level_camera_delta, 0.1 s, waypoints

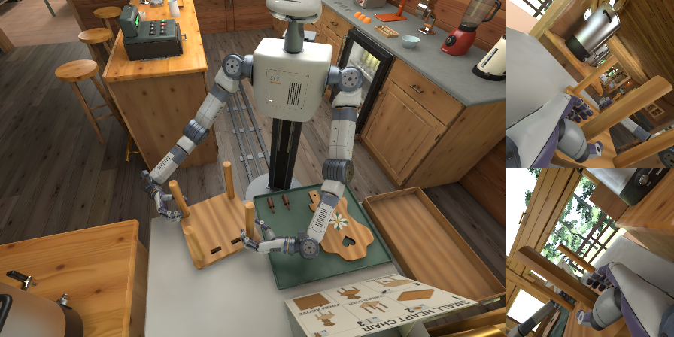R -290 824 511, 99 -7 -14, -14 -4 -99, 51, tips 15 14 124, 21 80 126, 4 80 125, -12 81 121, -27 83 109. L -12 823 418, -64 5 77, 77 -4 64, 52, tips 15 -14 124, 21 -80 125, 4 -81 125, -12 -81 122, -27 -82 109. Base. Camera 916, 0 76 65, 100 1 0

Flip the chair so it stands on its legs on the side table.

R500500500500500500478t500512500i500488500m500488500r500488500l500488500 L500500500499499499478t500488500i500512500m500512500r500512500l500514500 B500500500
